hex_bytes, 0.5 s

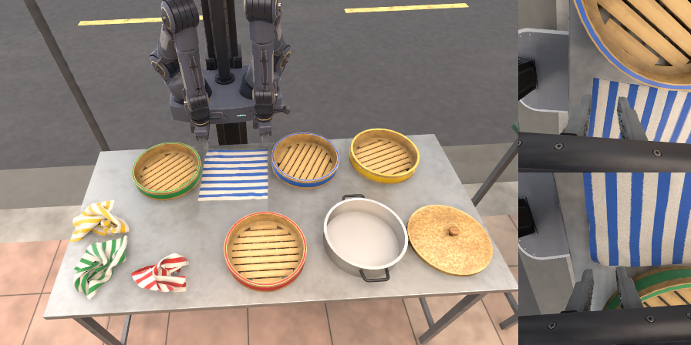R -241 993 1015, 0 100 0, 3 0 -100, 28. L 0 981 1019, 1 100 0, 7 0 -100, 32. Base. Camera 1796, -2 76 65, 100 2 0

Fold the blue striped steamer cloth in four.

83280E9887E180E859BF97A9800A317F67E28CDC3C800800800
